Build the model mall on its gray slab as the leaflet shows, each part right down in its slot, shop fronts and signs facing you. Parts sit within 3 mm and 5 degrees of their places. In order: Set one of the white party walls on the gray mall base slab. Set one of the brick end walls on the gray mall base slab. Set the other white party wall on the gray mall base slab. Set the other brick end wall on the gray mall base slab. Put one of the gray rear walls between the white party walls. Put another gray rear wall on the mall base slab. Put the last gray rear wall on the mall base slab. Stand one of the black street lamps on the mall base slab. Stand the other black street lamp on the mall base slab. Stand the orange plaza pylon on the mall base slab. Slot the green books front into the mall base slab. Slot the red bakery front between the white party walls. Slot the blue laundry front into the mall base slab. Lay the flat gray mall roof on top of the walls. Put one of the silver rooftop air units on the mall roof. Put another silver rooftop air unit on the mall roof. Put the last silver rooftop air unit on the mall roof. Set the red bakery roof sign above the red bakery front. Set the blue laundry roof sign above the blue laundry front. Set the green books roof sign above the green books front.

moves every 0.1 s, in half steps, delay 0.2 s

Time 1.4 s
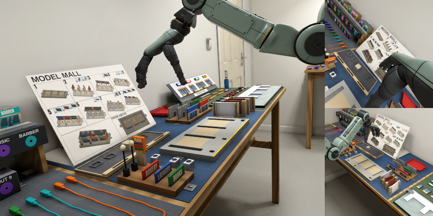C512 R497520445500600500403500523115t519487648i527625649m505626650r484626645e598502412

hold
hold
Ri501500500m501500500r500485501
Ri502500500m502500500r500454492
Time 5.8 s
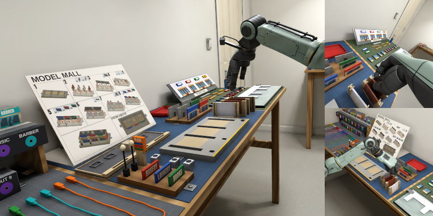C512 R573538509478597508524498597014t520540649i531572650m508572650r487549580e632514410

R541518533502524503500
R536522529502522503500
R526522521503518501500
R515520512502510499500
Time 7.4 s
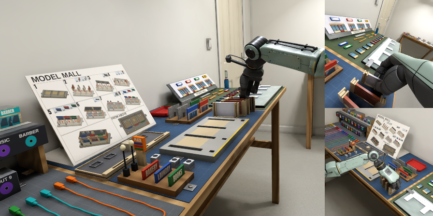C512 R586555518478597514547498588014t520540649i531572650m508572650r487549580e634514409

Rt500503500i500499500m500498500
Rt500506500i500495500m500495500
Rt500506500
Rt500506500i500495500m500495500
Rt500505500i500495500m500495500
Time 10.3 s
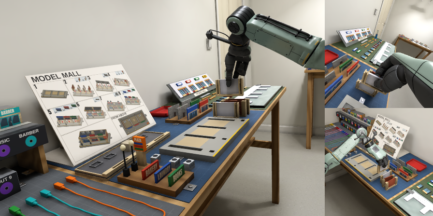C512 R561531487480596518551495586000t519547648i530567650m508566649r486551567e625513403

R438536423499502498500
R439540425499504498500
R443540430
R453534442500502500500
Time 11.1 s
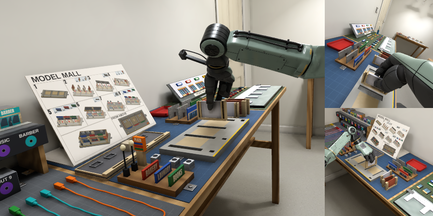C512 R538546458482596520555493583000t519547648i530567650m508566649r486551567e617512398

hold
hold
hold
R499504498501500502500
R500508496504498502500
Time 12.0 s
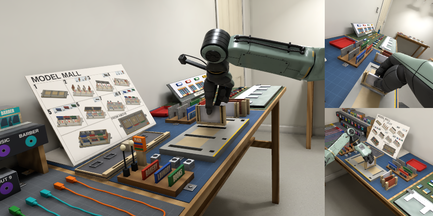C512 R538549457480596521555493584000t519547648i530567650m508566649r486551567e618512397

R500514500
R500514500
hold
hold
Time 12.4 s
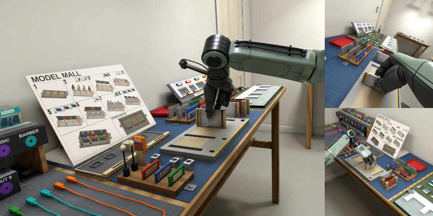C512 R538552457479596521555493583000t519547648i530566650m508566649r486551567e619513397

hold
hold
Rt501509497i499495498m500496498
R500502500t500503499i500498499m500499499
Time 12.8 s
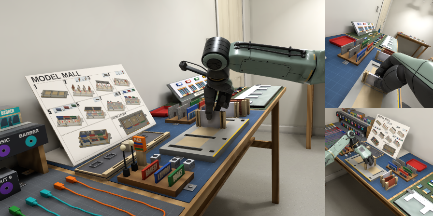C512 R538553457479596521555493583000t519547648i530567650m508566649r486551567e619513397

Rt500499500i500501500m500501500
hold
Rt500499500i500501500m500501500
Rt500499500i500501500m500501500
Rt500497500i500503500m500503500
Rt500494500i500504500m500505500r500499504
Rt500495500m500504500r500498506
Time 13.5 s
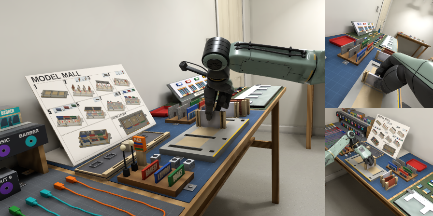C512 R538553457479596521555493583006t519544649i530569650m508569649r486551567e619513397

Rr500499506
R500496500r500499507
R500478500r500499506
R501458502499500498500r500499505
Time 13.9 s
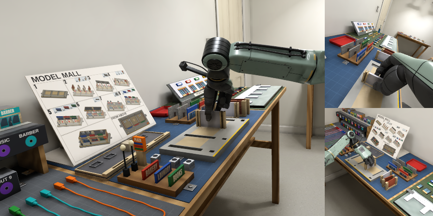C512 R538553457479596521555493583014t519540649i530573650m508573649r487550574e619513397

R509446513498500497500
R520446530496500493500
R535458554490502488500r500500501
R549472573486502483500
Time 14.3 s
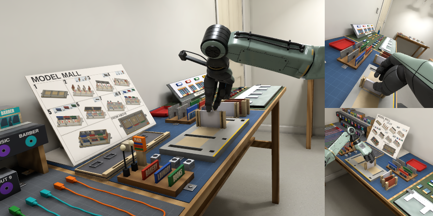C512 R540542460482596519554493584014t519540649i530573650m508573649r487549579e617512398

R557484585487500480500
R560490590486500478500
R561496591484502479500
R561502591484502479500
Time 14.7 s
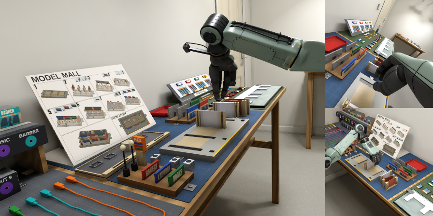C512 R553538478496600508554495584014t519540649i530573650m508573649r487549580e614510407

R560506590486502478500
R560510590486502478500
R557516585487502480500
R551520574488500482500
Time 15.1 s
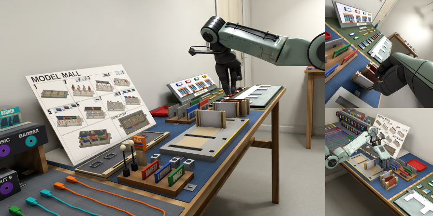C512 R567539497512599495555497584014t519540649i530573650m508573649r487549580e611506419

R536522555491500487500
R522522534497500492500
R509516513
R501504502502500499500
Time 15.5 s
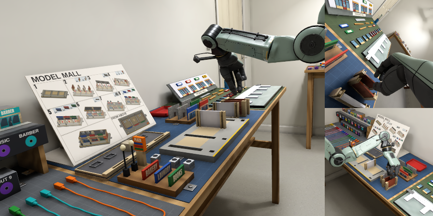C512 R576544509522597487555498584014t519540649i530573650m508573649r487549580e609502428

hold
hold
R501512502
R503522501500502500500
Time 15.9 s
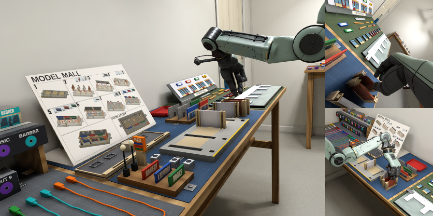C512 R576544510523597488555498584014t519540649i530573650m508573649r487549580e609502428

R503532501
R501538502
R502536499
R500528500
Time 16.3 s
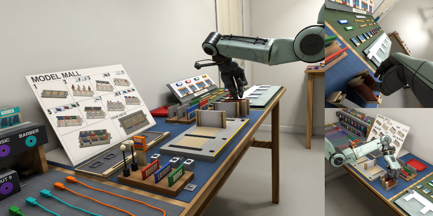C512 R577552510523597488555498583014t519540649i530573650m508573649r487549580e610502428

R500516500
hold
hold
Rt500502500i500498500m500499500
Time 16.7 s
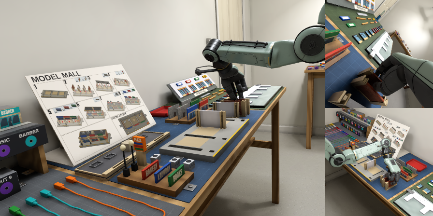C512 R577555510523597488555498583014t519540649i530573650m508573649r487549580e610502428

Rt500505500i500495500m500496500
Ri500495500
Rt500505500i500494500m500496500
Rt500505500i500494500m500496500
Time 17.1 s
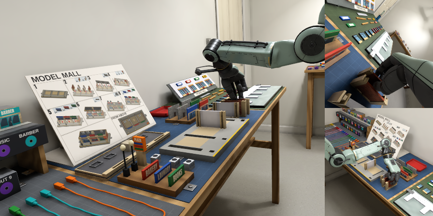C512 R577555510523597488555498583007t519543649i531569650m508570649r487549580e610502427

Ri500494500m500496500
Rt500499499i500499499m500496500
Rt501504499i499497499m500500499
Rt501510497i499495498m500498499r500500498
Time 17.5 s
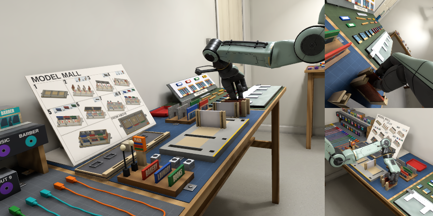C512 R577555510523597488555498583002t519544649i531565651m508566650r487549580e610502427

Rt502516496i499493498m500497498r500500496
Rt502515495i498492497m500495498
Rr500500496
Rr500500497
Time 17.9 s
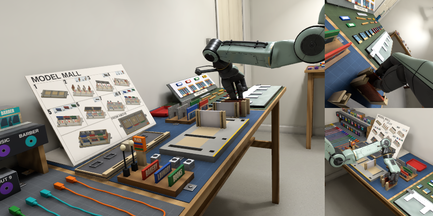C512 R577555510523597488555498583000t519546649i531565651m508567650r487549576e610502427

Rm499494497r500500497
Rr500501497
R499496498
R500480500r500501497
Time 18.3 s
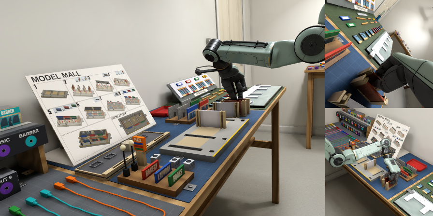C512 R577555510523597488555498583000t519546649i531565651m508566649r487549572e610502427

R500458500
R500436500r500501497
R499426498500498500500
R497432495500488500500
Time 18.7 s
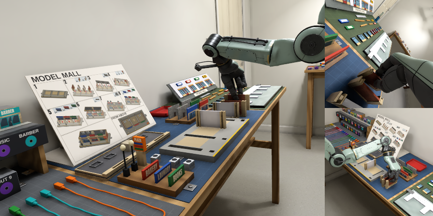C512 R577544510522597488555498583000t519546649i531565651m508566649r487550569e610502428

R493446490499476498500r500501499
R489464483501460497500
R485480481502448499500
R486490478500444500500
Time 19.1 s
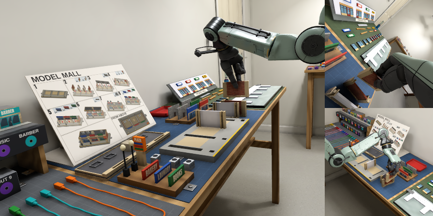C512 R575534508525597493539497592000t519546649i531565651m508566649r487551568e611504425

R485494476500442500500
R483496478501442502500
R486496478501442502500
R486496478500442500500
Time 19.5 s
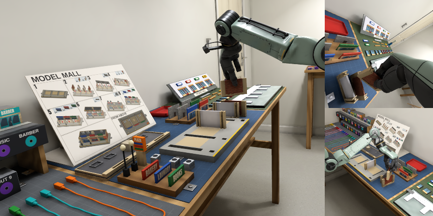C512 R572533504526597504496497600000t519546649i531565651m508566649r487552567e620510416

R486498478500442500500
R486498478501442502500
R486500478501442502500
R486500478501442502500
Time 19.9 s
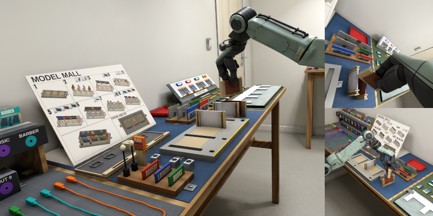C512 R568532499521596516453496588000t519546649i531565651m508566649r487552567e628513409

R489500479498442501500
R489500479498442501500
R487500480498442501500
R488500482498442501500
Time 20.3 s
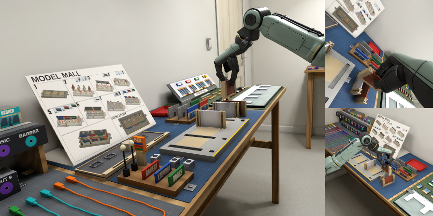C512 R564532494511596525416496554000t519546649i531565651m508566649r487552567e633514407

R488502482498440501500
R488502482498440501500
R488502482498442501500
R488504482498442501500
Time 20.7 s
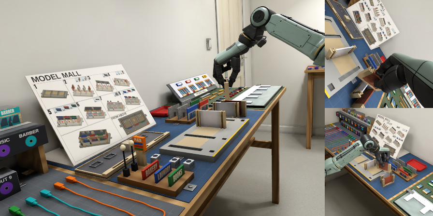C512 R561532491500596527402495517000t519546649i531565651m508566649r487552567e634514409

R486504483498442501500
R486504483498442501500
R486504483497440499500
R486510483499440498500t501513496
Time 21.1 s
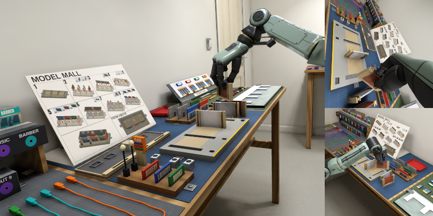C512 R558532486487596525404494473000t519546649i531565651m508566649r487552567e632512416

R487518484499442498500
R486536483497442499500
R486548483497444499500
R489548486497454499500
